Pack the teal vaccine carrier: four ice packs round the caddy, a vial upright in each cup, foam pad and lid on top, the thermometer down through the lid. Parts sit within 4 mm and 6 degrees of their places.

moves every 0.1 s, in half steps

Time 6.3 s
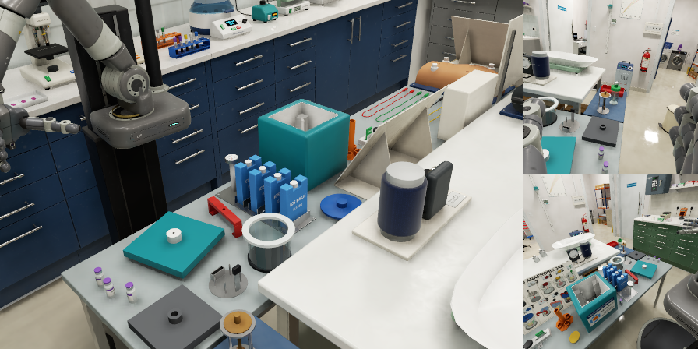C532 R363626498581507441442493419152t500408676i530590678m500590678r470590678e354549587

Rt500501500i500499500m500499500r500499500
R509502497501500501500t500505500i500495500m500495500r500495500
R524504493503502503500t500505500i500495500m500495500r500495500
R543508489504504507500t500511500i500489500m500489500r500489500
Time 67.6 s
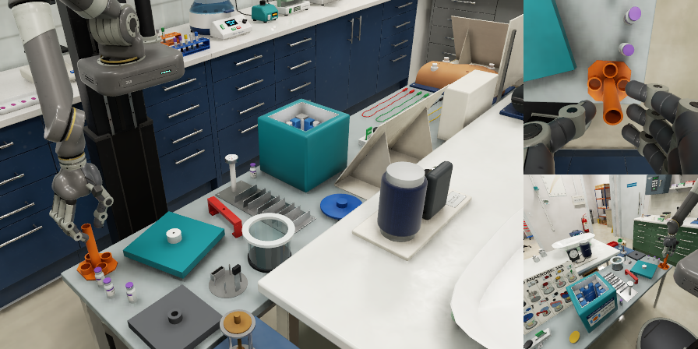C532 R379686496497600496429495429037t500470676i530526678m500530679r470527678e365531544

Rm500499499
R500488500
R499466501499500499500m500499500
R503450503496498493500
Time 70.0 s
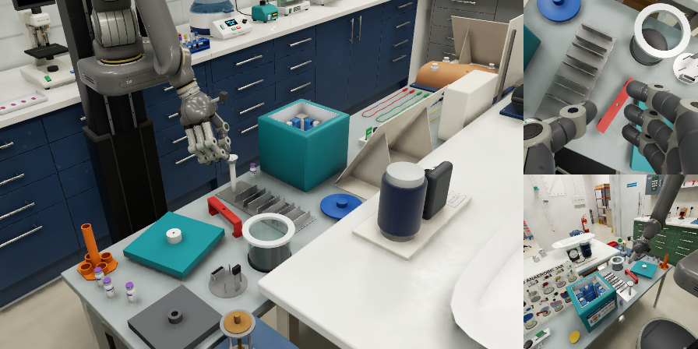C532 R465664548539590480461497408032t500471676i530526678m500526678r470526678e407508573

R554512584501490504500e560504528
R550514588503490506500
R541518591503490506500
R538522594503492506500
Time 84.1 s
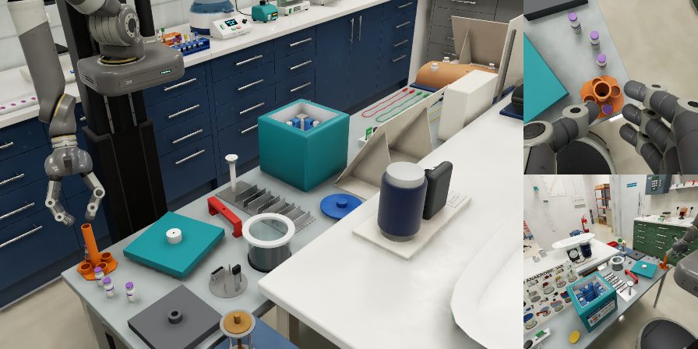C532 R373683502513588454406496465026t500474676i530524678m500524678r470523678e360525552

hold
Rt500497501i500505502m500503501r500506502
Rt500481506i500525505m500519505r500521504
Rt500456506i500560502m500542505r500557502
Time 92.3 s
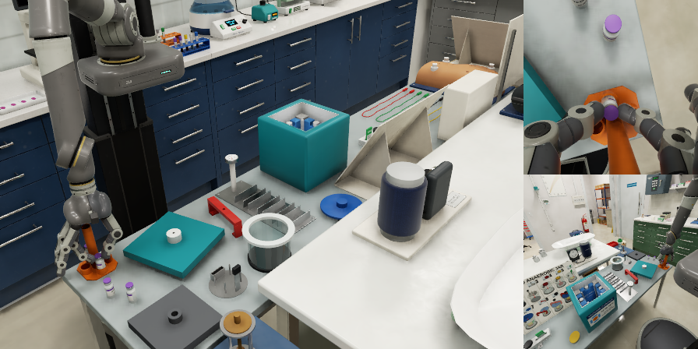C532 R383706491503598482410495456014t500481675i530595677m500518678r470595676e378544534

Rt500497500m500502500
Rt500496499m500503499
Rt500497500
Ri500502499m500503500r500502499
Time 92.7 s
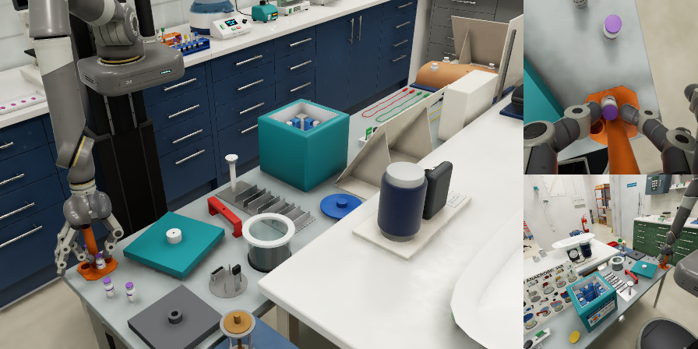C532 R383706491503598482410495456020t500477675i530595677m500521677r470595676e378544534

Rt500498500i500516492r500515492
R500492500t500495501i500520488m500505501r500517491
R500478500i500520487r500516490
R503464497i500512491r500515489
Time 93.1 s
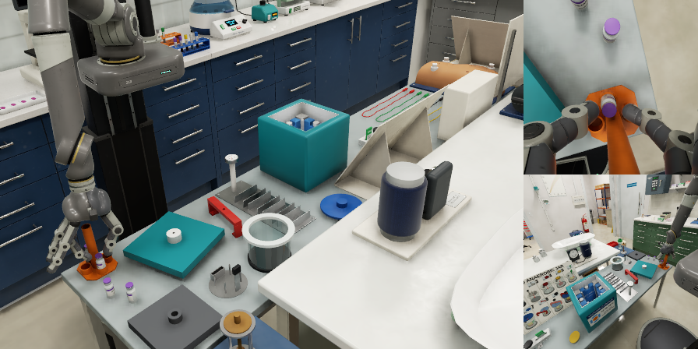C532 R383703491503598482410495456029t500473676i530612667m500525678r470612667e377542535

R507452493499500499500i500511491m500502500r500513490
R519454485496500496500i500507494r500509493
R529464472493498496500t500499500i500505496r500505496
R539476459489498494500i500505496r500503498
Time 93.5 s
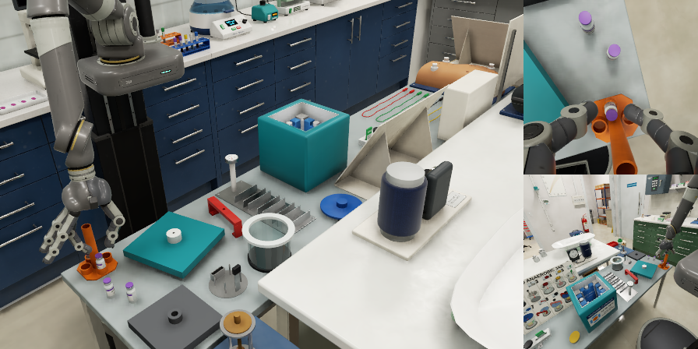C532 R388693486506597477411495456031t500472676i530619662m500526678r470623658e377535539

R554488447485498490500i500508493
R560496441483496488500i500505496
R563500439483496488500
R559504443483498488500
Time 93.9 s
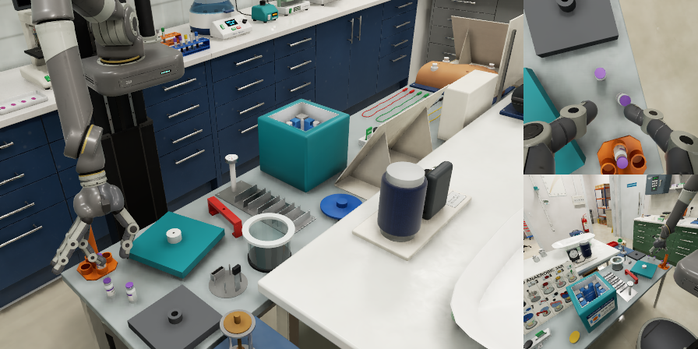C532 R401693472514593466411496454031t500472676i530624657m500526678r470625657e378538537

R549510453486498491500
R536514465489498494500e517526483
R524516476492498494500e513522487
R514510486e506516492
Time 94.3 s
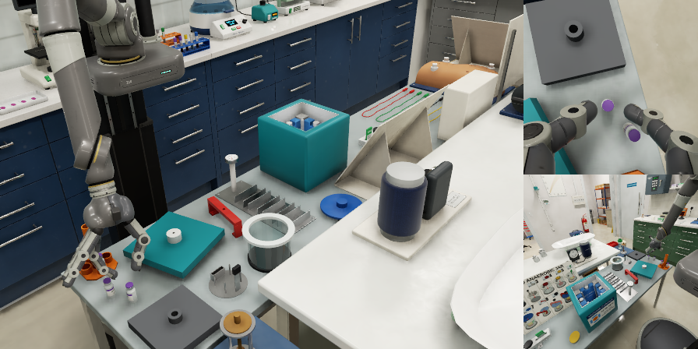C532 R408696465518590460412497453031t500472676i530625657m500526678r470625657e381544534

R504504496e501506496
R501500499497500500500
R500500500
hold
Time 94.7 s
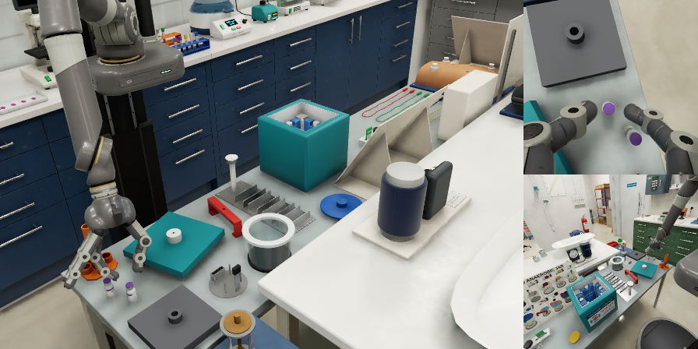C532 R409696465518589459412497453031t500472676i530625657m500526678r470625657e382545533

R500506500
R500518500
R500528500
R503538500
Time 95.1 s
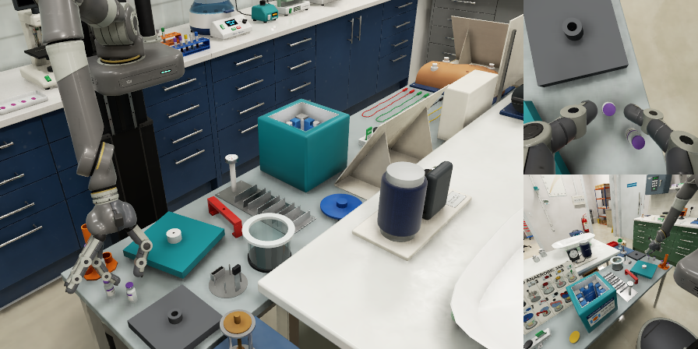C532 R409700464518589459412497453031t500472676i530625657m500526678r470625657e383548532

R503538500
R500534500
R500522500t500506500m500491500
R500512503m500490500
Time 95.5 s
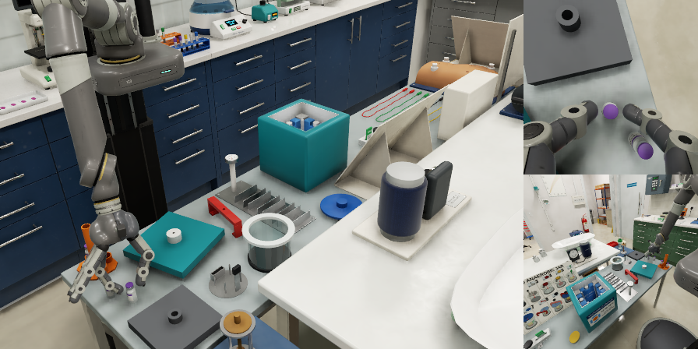C532 R409707464519589459412497453026t500474676i530625657m500523678r470625657e384554529

R500506500m500495500
Rt500506500m500495500
R500500500t500501500m500499500
Rt500505498i500498502m500490497r500499501
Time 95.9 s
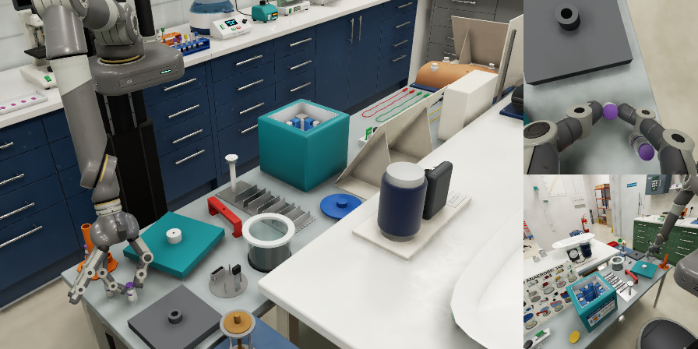C532 R409707464518589459412497453016t500478676i530625657m500518679r470625657e384554529

Rt500511495i500494505m500482492r500495504
Rt500514494i500493506m500478490r500491508
Ri500493506m500481492
R500492500i500492506m500480492r500492506
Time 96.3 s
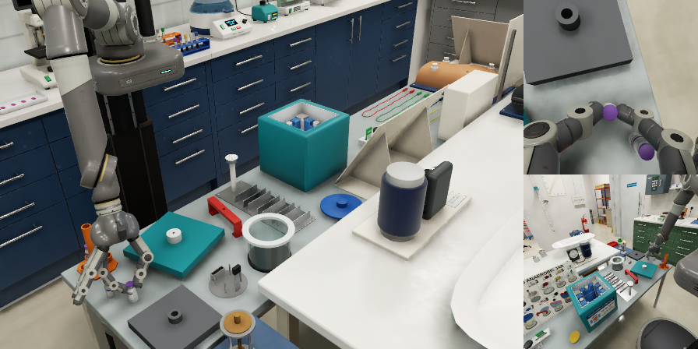C532 R409707465518589459412497453012t500480675i530618663m500515677r470617664e384554529

R500476500t500513495i500492506m500479491r500492506
R501458507500504500500i500492506r500492506
R505442517500508500500i500492505r500492505
R510432533500516500500i500494504m500480491r500496502
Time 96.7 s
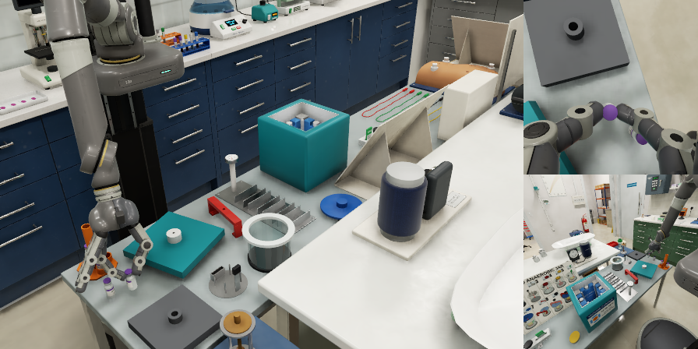C532 R409697467517589458410497457012t500480675i530607671m500515677r470607671e386546532

R511428554500528500500i500498501
R510430568500538500500t500512496i500497502r500496502
R506436572501544501500r500494503
R496450571501548501500r500493504
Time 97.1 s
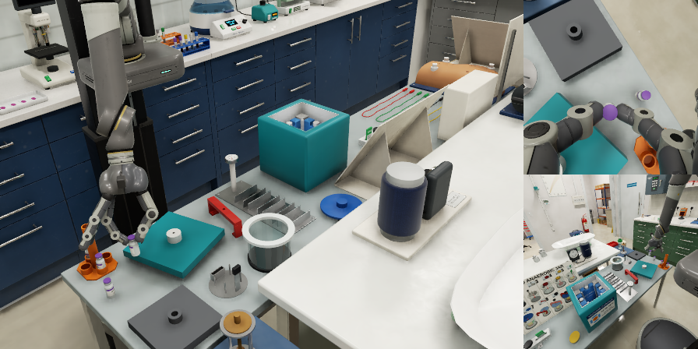C532 R411682482504589455401497485012t500480675i530604673m500515677r470602673e403530545

R485466568501550501500
R474486562501552501500i500500499m500481492r500495502
R464504555500552503500i500501499r500497501
R453516546500552503500t500511496i500499500m500482493
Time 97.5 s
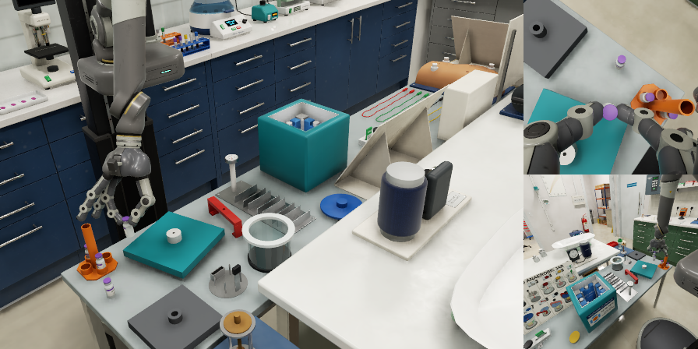C532 R404680495487589457403498524012t500480675i530603672m500515677r470596676e420525557

R440524539500552503500i500496502r500498501
R435536530500550503500
R436548520501544501500t500510496i500496502m500483493
R443556513501534501500i500497501m500484493
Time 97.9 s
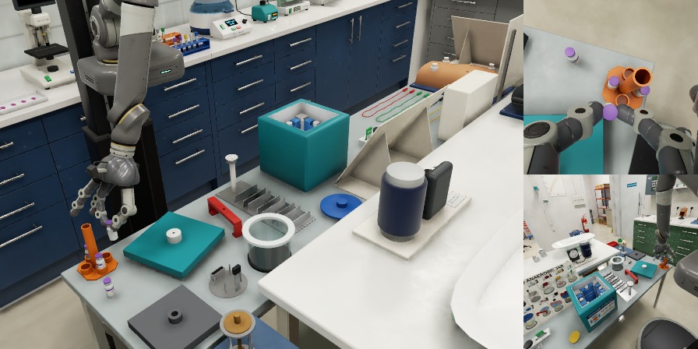C532 R391689501473590465417497556012t500480675i530599675m500515678r470595676e428532554

R453558507499524501500t500509497i500497501
R469552505499516501500i500497501
R482538504500510500500
R491524503
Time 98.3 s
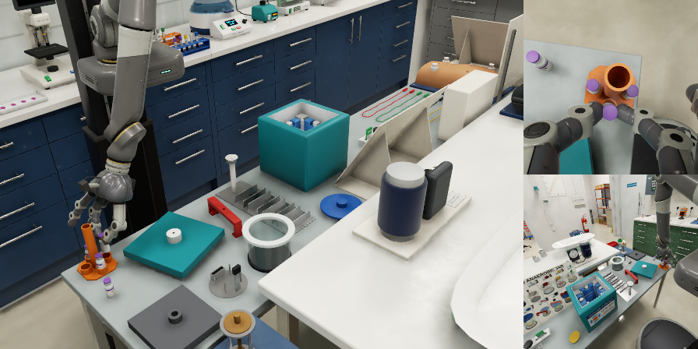C532 R384699502469589467424497565012t500480675i530596676m500515678r470595676e427542546

Ri500498501m500485494
hold
hold
hold
hold
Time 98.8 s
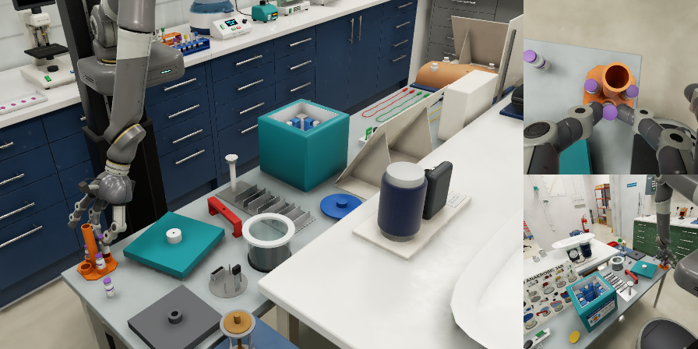C532 R384699502469589467424497565012t500480675i530594677m500515678r470595676e427543545

R499504499503500503500
R499510496506500506500
R500510497
R500510500
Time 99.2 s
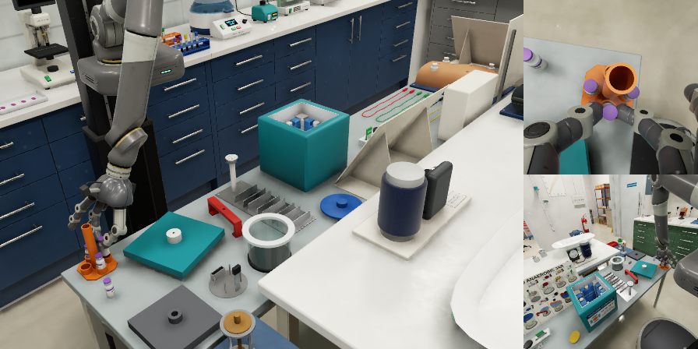C532 R384701502467589470424494565012t500480675i530594677m500515678r470595676e431546546

R497508500
R499510499
R500514500
R500516500
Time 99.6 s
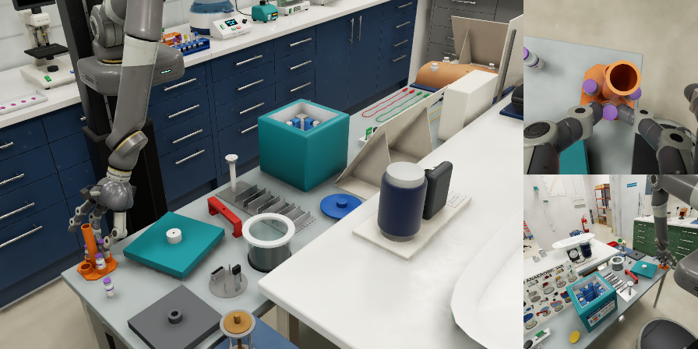C532 R384704502467589470424494565012t500480675i530594677m500515678r470595676e431548544

R500514500
R501512501
hold
R500502500
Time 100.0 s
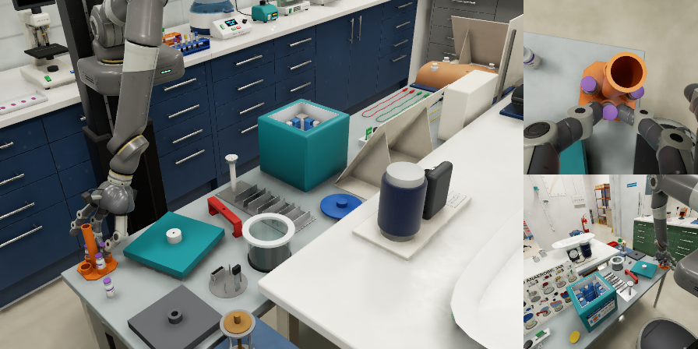C532 R384706502467589470424494565012t500480675i530594677m500515678r470595676e431551543

hold
hold
R500498500t500507498m500489496
Rt500502499m500496499
Rt500499500m500501500
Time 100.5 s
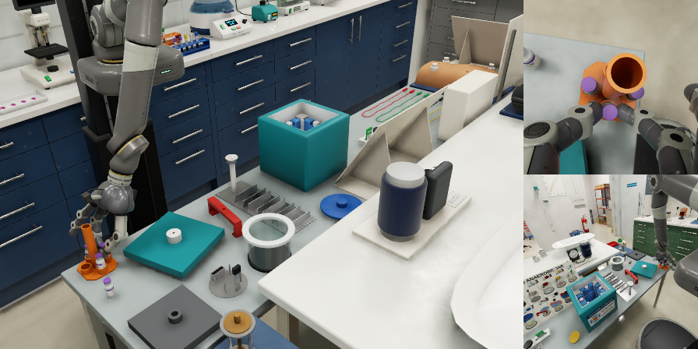C532 R384706502467589470424494565013t500479676i530594677m500516678r470595676e431550543

Rt500498500m500502500
Rt500497500m500503500
Rt500496500m500504500
hold
Rt500498500i500511494m500504500r500511494
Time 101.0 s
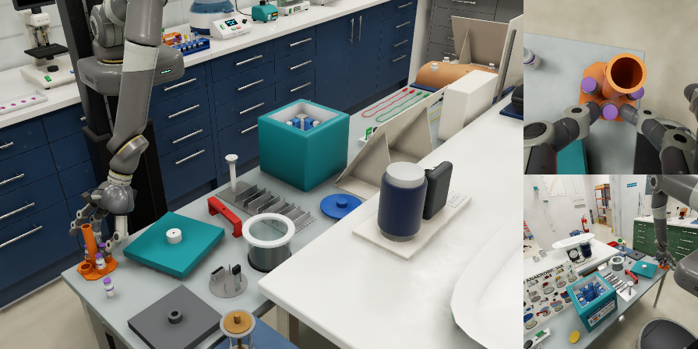C532 R384706502467589470424494565022t500475676i530594677m500520678r470595676e431550543

R500494500t500496500i500517491m500506500r500517491
R500480500i500517491r500520488
R500462500i500516489r500516489
R500444500i500514489r500513490
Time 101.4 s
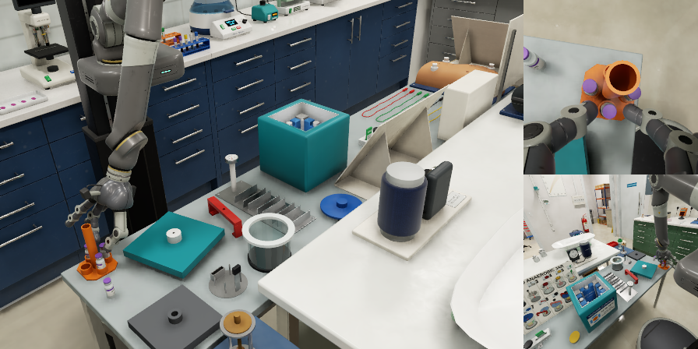C532 R384702502467589470424494565030t500472676i530613667m500526678r470614665e431547546

R500428500i500511491r500509492
R500416500i500507494r500506495
R501416496500498500500
R506430483500492500500i500502499
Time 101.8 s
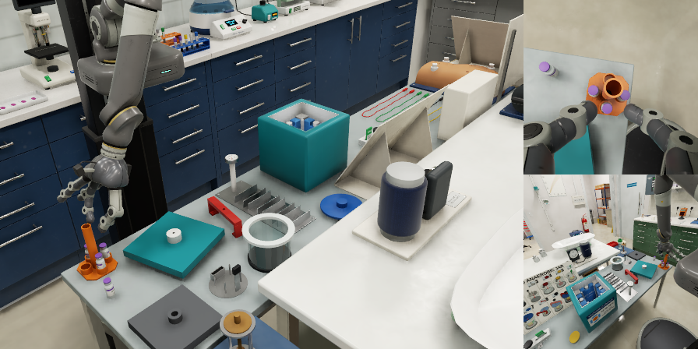C532 R384684501468589469423494564031t500472676i530623658m500526678r470624657e433533557

R510450468500484500500
R515470449500474500500
R519492434500466500500
R525516423499460499500
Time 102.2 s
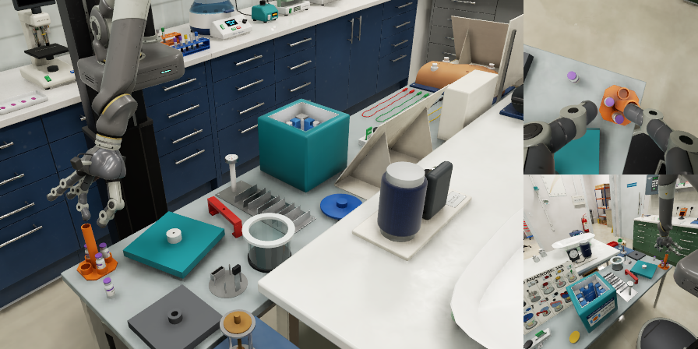C532 R387677491474589464413494549031t500472676i530625657m500526678r470624657e427528557

R528534417497458497500
R528544420499460496500
R525550431499464496500
R518554449499472496500e443544447
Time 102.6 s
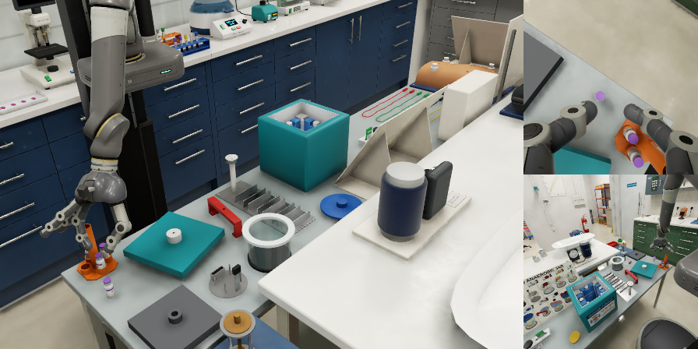C532 R393686474487589457402495521031t500472676i530625657m500526678r470624657e411535544

R510550470500482497500e462542459
R506540486
R501528496499498499500
R501514501
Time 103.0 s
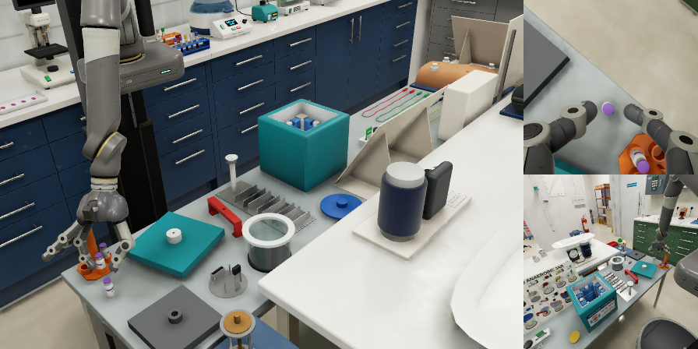C532 R394695469491590457401496513031t500471676i530625657m500526678r470624657e407542538

R501504501
hold
hold
hold
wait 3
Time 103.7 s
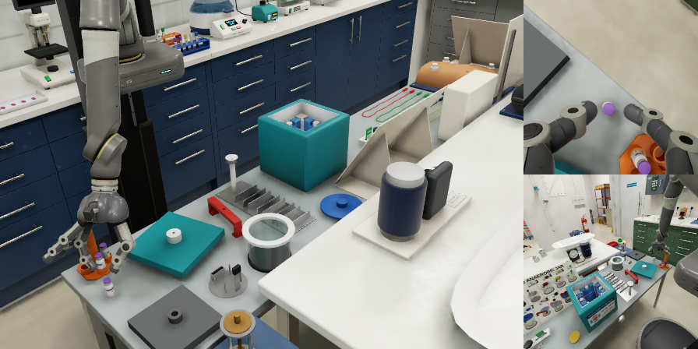C532 R395696469491590456401496513031t500471676i530625657m500526678r470624657e407543537

R501512501
R501524501
R500534500
R500538497
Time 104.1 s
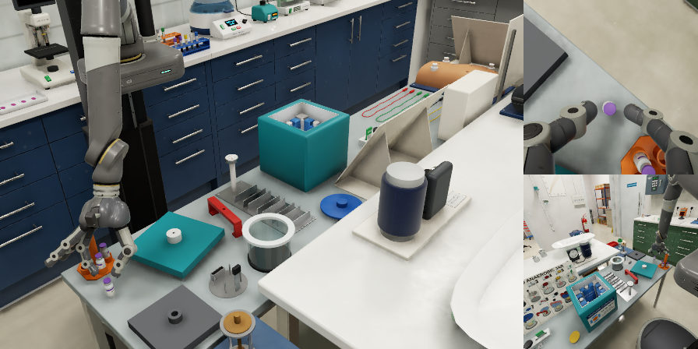C532 R395700469491590457401496513031t500471676i530625657m500526678r470624657e407546535

R500536500
R500528500t500504500m500495500
R500516500t500510500
R500510500m500495500
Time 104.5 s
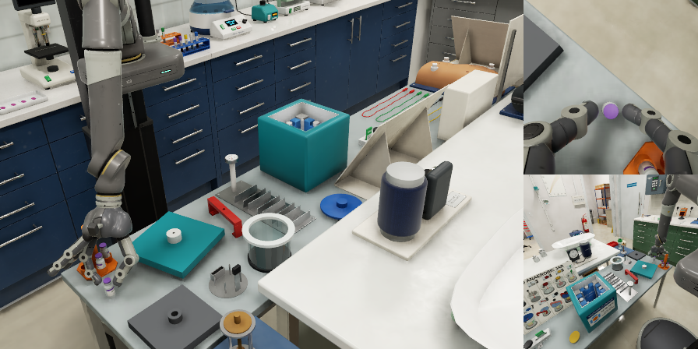C532 R395707469491590456401496513025t500475676i530625657m500523678r470624657e407552533

Rt500505500m500494500
Rt500504500m500494500
Rt500503499i500499501m500495498
Rt500510496i500496503m500486494r500495504
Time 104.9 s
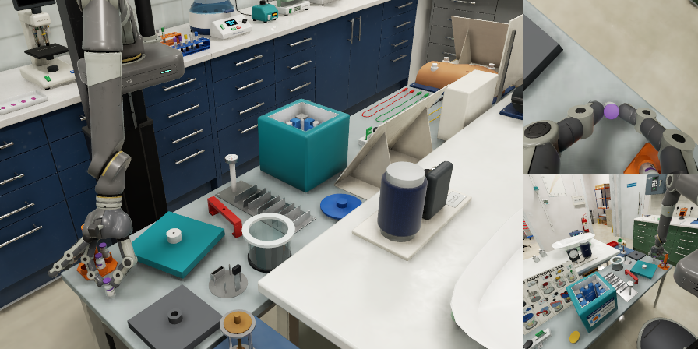C532 R395707469491590456401496513015t500480676i530625657m500518679r470624657e407552532

Rt500515494i500493506m500478490r500493506
Ri500493506m500480491r500492506
R500496500i500492506m500479491r500492506
R500484500i500492506r500492506
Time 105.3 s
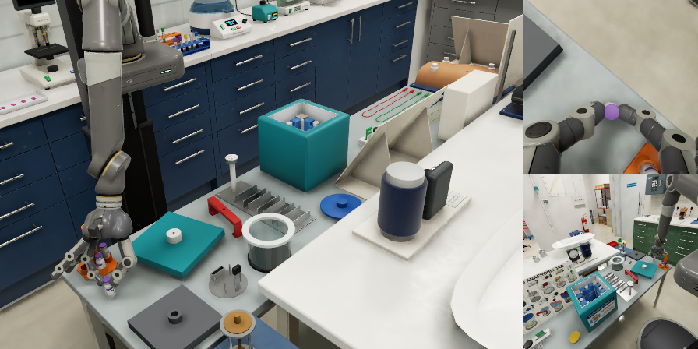C532 R395707469491590456401497513012t500482675i530617664m500517677r470616664e407552532

R500468500i500492506m500480492r500492505
R499448501i500492505r500492505
R496432504500502500500i500492505m500481492r500492505
R487428513500512500500t500512495i500495503r500492505
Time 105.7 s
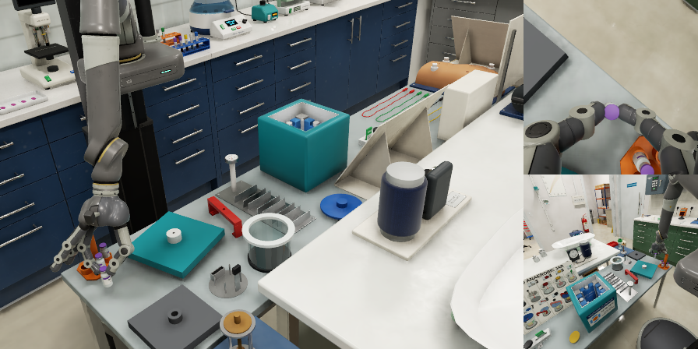C532 R394696470491589456401497514012t500482675i530606671m500517677r470606670e406543537

R476430524500522500500i500494503r500492505
R464430538500534500500r500492504
R453430546500544500500
R450434549500546500500i500495502
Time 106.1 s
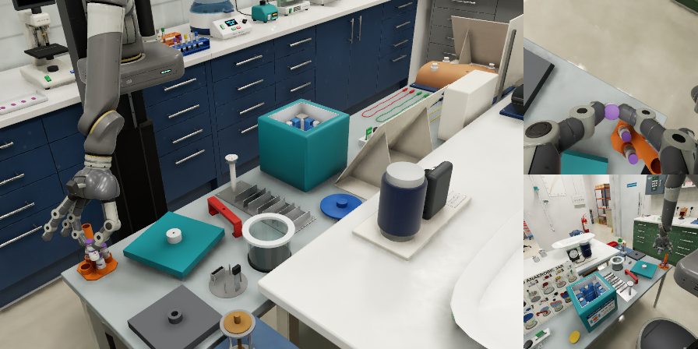C532 R387681477481589459407498537012t500482675i530601674m500517677r470597675e414531548

R451444547501546501500r500497501
R454468542501542501500i500495502
R460494536501538501500
R466522531501532501500
